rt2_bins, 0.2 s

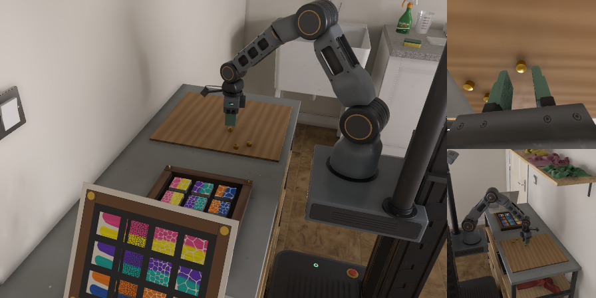R 487 -161 58, 0 0 -100, 18 -98 0, 32. Base. Camera 221 1071 737, 19 -82 -54, -97 -25 4

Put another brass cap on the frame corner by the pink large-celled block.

0 128 128 125 128 128 128 168 128 128 128
